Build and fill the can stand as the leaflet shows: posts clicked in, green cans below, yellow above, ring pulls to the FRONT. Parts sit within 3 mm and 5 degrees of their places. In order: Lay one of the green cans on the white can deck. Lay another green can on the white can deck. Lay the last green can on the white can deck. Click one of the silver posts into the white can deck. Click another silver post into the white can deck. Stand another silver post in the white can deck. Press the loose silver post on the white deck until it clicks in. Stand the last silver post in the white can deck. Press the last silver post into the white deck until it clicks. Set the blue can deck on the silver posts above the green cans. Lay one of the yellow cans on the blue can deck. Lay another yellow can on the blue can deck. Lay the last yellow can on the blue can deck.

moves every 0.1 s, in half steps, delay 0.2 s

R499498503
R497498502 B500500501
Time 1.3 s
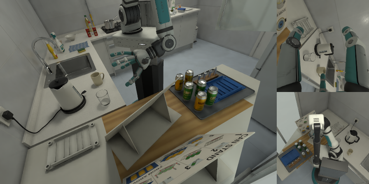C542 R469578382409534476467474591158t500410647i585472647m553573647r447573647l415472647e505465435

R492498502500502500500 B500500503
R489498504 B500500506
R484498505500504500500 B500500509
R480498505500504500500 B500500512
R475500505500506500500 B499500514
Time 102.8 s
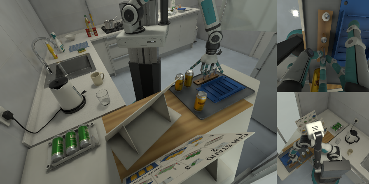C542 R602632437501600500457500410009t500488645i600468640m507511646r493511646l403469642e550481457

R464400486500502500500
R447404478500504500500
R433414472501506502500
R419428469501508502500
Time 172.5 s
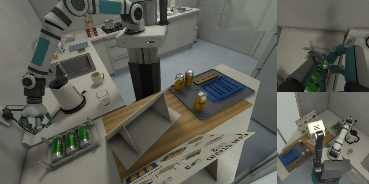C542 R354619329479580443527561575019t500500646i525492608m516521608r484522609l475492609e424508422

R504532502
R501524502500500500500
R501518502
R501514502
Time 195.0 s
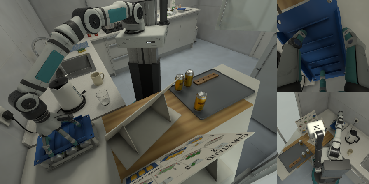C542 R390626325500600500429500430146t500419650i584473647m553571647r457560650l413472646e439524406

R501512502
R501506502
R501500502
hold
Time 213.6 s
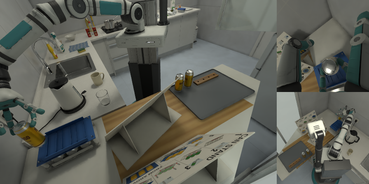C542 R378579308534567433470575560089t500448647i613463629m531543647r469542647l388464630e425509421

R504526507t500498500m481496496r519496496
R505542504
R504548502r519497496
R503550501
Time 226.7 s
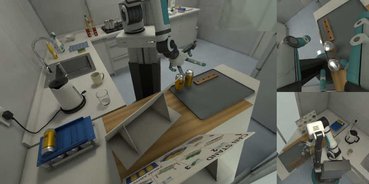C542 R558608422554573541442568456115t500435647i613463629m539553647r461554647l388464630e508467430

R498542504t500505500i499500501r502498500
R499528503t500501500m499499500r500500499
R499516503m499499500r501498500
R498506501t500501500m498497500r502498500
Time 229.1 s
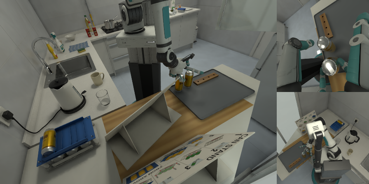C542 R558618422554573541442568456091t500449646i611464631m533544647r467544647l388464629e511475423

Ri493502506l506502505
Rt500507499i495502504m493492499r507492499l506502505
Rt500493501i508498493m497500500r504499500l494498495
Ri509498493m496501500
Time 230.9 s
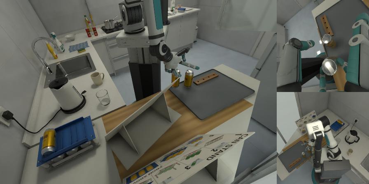C542 R546606421558573536439569460087t500450646i611464631m532542647r468542647l387463629e498464431

R467490499500508500500m488495498
R480494502500504500500r512495498
Rm487495498
Rr513495498
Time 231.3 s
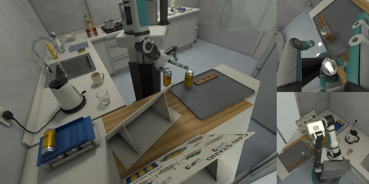C542 R536603420562572531436569466087t500450646i611464631m532542647r468542647l387463629e492462433

R498498501
Rm486494498r513495497
Rr514495497
Rm485494497
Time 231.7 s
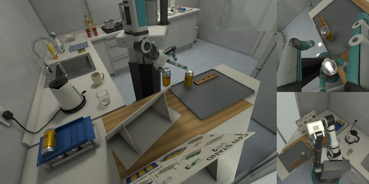C542 R535603420562572531436569466087t500450646i611464631m532541647r468541647l387463629e491462433

Rr515495497
hold
Rm484495497
Rr516495497
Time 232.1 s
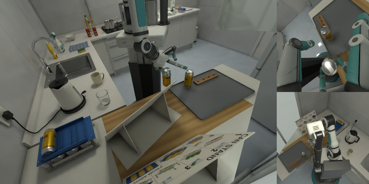C542 R535603420562572531436569466086t500450646i611464631m531541647r469541646l387463629e491462433

R487494501500504500500
R462490499500510500500m483495497
R434484495500516500500r517495497
R409478491500522500500m482494497
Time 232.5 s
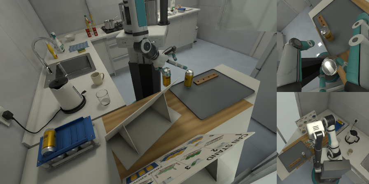C542 R534603420562572530435569467086t500450646i611464631m531541647r469541646l387463629e489461434

R397476487499524498500t500498500m484497497r516497497
R393478484499526498500
R393480480500528500500t500498500r516498498
R393478477500528500500m483498497
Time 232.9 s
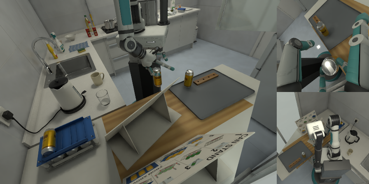C542 R512598416568571517432570480087t500449646i611464631m531541647r469541646l387463629e476458440

R393480473500526500500
R394480470500526500500
R395482464500528500500r517497497
R398482461500528500500
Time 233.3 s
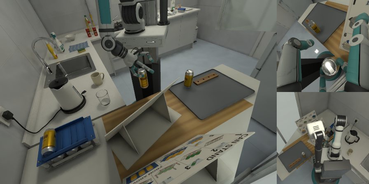C542 R490595409571571503430571494089t500448646i611464631m531542647r468542647l387463629e465458445

R398482458500528500500
R401482454500528500500
R403482450499528498500r518497497
R408484447499528498500
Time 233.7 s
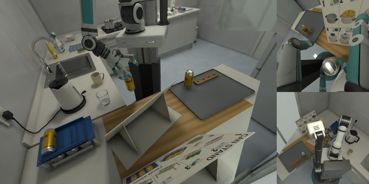C542 R468591399570570488430571509089t500448646i611464631m531543647r468543647l387463629e456459447

R411484444500528500500
R413484440498528501500
R413484435498528501500
R416484433500528500500
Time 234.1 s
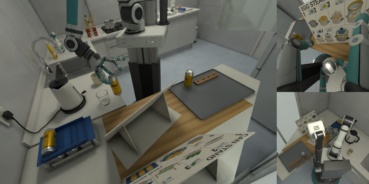C542 R451588388568569476434572521089t500448646i611464631m531543647r469543647l387463629e449463446

R421484428499528498500r518496496
R426486425497528499500
R427486424498530501500
R430486421500530500500m482496497
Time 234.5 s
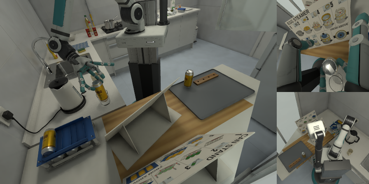C542 R433586372563568462441573534090t500448646i611464631m531543647r469543647l387463629e443468443

R432486420500528500500
R434486416497528499500r518495497
R437486414497528499500
R441486412500528500500
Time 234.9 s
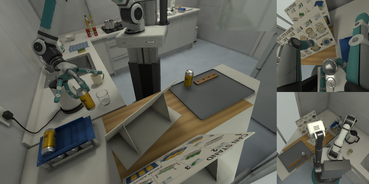C542 R418583354554568451449573545090t500448646i611464631m531543647r469543646l387463629e438474438

R444486410500528500500
R446488409498530501500
R449488414498528501500m482495497
R457488423497524499500r519495497
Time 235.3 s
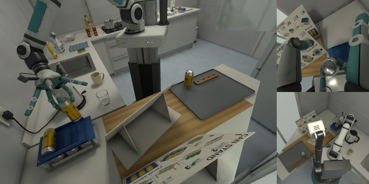C542 R403581332542567439462574556090t500448646i611464631m531543647r469543646l387463629e435481431

R465490437498518501500r519494497
R476492456500512500500
R487494475
Rm481495497
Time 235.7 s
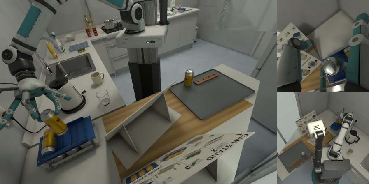C542 R395580319534567434469574560089t500448646i611464631m531543647r469543646l387463629e434489426

hold
R501494502
hold
hold
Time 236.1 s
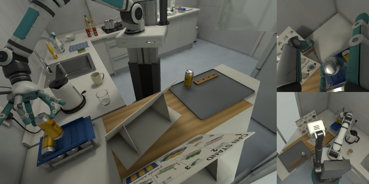C542 R394579316534567434471574560089t500448646i611464631m531543647r469543647l387463629e433490425

hold
hold
hold
R502496503r519494497
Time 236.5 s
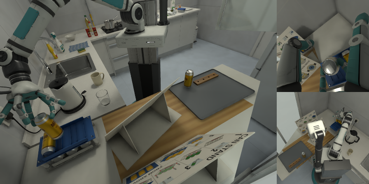C542 R394579316534567434470574560089t500448646i611464631m531543647r469543647l387463629e433490425

R504502502m480494497
R505516501499498503500
R506532499t500498500m481495497r518495497
R504546500m481496497
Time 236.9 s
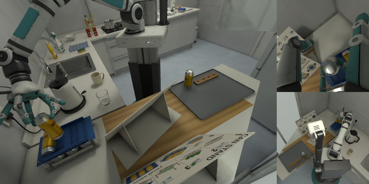C542 R394580316534567434470574560089t500448646i611464631m531543647r469543647l387463629e433490425

R501552502r518496497
R500550504
R500540507m482496496
R499526510
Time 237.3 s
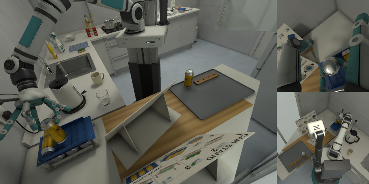C542 R395591316534567434469574559091t500446646i611464631m531543647r469543647l387463629e431496423

R493514520
R485506534503500501500
R479508547506500503500m482497497
R477518551510500506500m482498497r517498497
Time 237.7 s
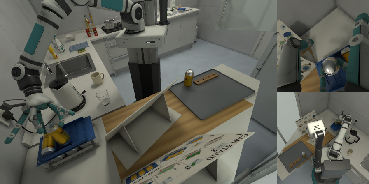C542 R394596318533567434469574559090t500446646i611464631m531542646r469542647l387463629e430497423

R480526549511500507500t500498500m483500497r516499497
R483534542513500511500m483500498r516500497
R492540530514500515500m483500498
R503546510513502518500m484501498r516501498
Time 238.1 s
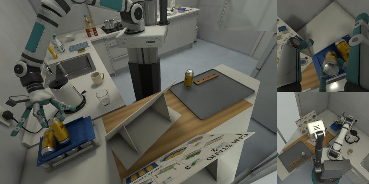C542 R388600329530573438466569564090t500445646i611464631m531542646r469542646l387463629e428495426

R512548493511502519500m484501498
R515548486511502519500r516501499
R514544489507500517500m484500499r515500499
R509538495503500512500m485499499
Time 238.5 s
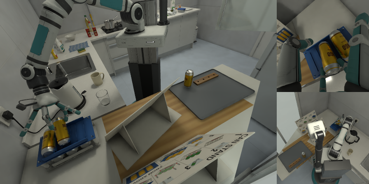C542 R389612330519582446458556571094t500444646i611464631m531545646r468545646l387463629e431497423

R503530501502502508500
R502522503m485497498
R502516503m485496498
R500510504m486496498
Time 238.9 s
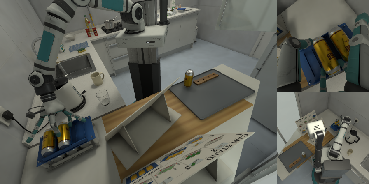C542 R389620329513584448455552572096t500444646i611464631m531547647r468546646l387463629e431499420

R500506507m486495498r514497499
hold
Rr513499499
Rr512500499
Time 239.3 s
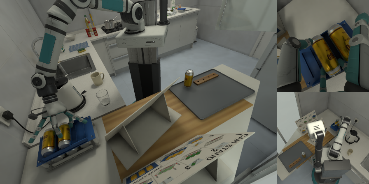C542 R389621330513584448455552572093t500444646i611464631m532545646r469544646l387463629e431500420

Rr512501499
Rm486498499
Rr511502499
Rm486499499
R500502504
R500502507
Rr510503499
Rt500498500m488502499r509505500
Rt500497500m489503500r508507500
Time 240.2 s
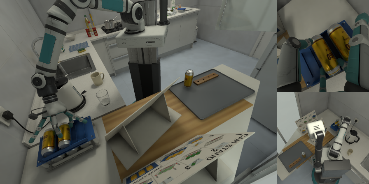C542 R389621330513584448455552573092t500444646i611464631m532544646r469543646l387463629e431500420

Rm490504500r507507500
Rm490504500r507508500
Rm491505499
Rr506507499
R502502503t500498500m493506499r505507499
Rt500497500m494508499r503508499
Rm495507500r503507500
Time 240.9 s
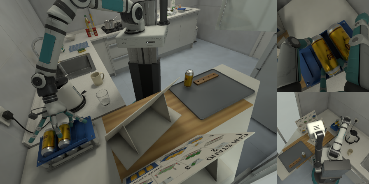C542 R389621330512584448455552572099t500442646i611464631m532546647r468548647l387463629e431500420

Rm496507500r502505500
R502502503m497505500r503504500
Rr502503500
Rm497503500r502502500
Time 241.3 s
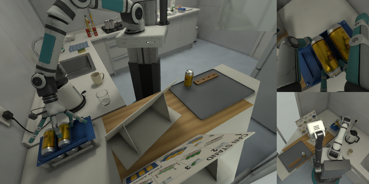C542 R389621330513584448455552573107t500439646i611464631m532552647r467553647l387463629e431500420

Rm497502500
R502500503m498502500r501501500
Rm498501500r501500500
R503498501m498500500
R503496501m499500500r500499500
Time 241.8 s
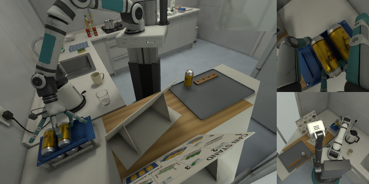C542 R389621330513584448455552573108t500439646i611464631m533553647r467553647l387463629e431500420

Rm499499500
R503494501r499498500
Rm500498500r499497500
R501494502m500497500r498497500
Rm501497500
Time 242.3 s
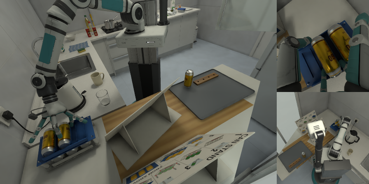C542 R389620329513584448455552573108t500439646i611464631m533553647r466553647l387463629e431500420

Rm501496500r498499500
Rm502498500r499499500
hold
hold
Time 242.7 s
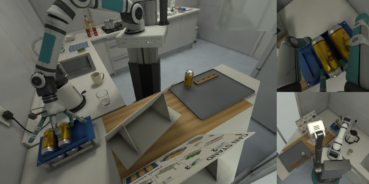C542 R389620329513584448455552573106t500439646i611464631m535550647r464550647l387463629e431500420

hold
hold
R504498502
hold
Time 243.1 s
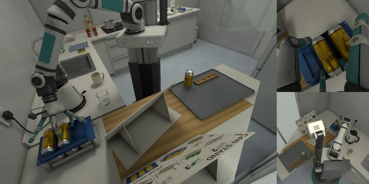C542 R389620329513584448455552573106t500439646i611464631m536549647r464550647l387463629e431500420

hold
hold
R501474502
R504448502t500498500m501502500r499501500
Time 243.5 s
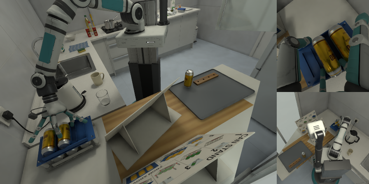C542 R390620329513584448455552573106t500439646i611464631m536549647r464550647l387463629e431499420

R517432506500498500500t500495500m503504500r498504500
R538432513500494500500
R566438517499486498500r498503500
R588448523501478497500
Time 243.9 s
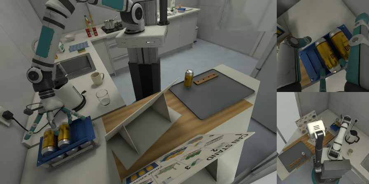C542 R392610330513584448454552572112t500436646i611464631m538551647r463552647l387463629e435490424

R600456527502474496500m500501500
R601460529502472496500
R603464529501472495500
R603468532503474494500
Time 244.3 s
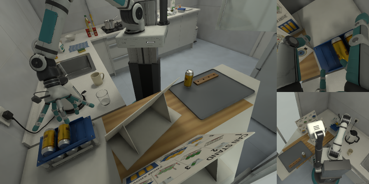C542 R411599335523584451444553564116t500434646i611464631m539553647r461553647l387463629e444478428

R604470534503474494500
R604472534501472495500
R603472537501472495500
R601474538502474496500
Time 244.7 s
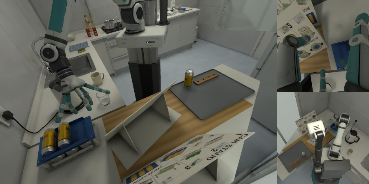C542 R433593342534584458435554553116t500434646i611464631m539553647r461553647l387463629e453470432

R602476539502474496500
R601476540501472495500
R600476543501472495500
R600478543501474495500
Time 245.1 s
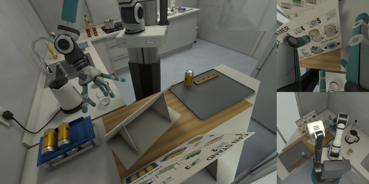C542 R455588350544583466427555540116t500434646i611464631m539553647r461553647l387463629e462463436

R599480546503474494500
R598482549501472495500
R597484550502472496500
R598484551502474496500
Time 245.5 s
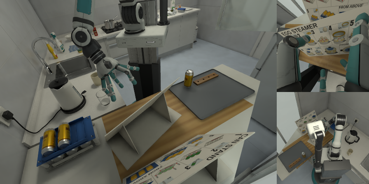C542 R477583360552582477422557526116t500434646i611464631m539553647r461553647l387463629e470458441

R596484552501474495500
R595486555501474495500
R595488558503472494500
R593488559501472495500
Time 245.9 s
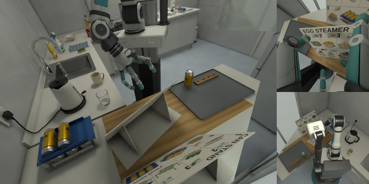C542 R501580372558581490420559509116t500434646i611464631m539553647r461553647l387463629e477455447

R591490560501474495500
R592492562501474495500
R592494564503472494500
R590496565501472495500
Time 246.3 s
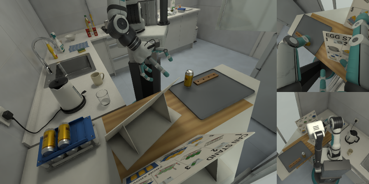C542 R519579384561579502421561496116t500434646i611464631m539553647r461553647l387463629e484453451

R588498566502474496500
R586502567502474496500
R586504567501474495500
R585508568501472495500
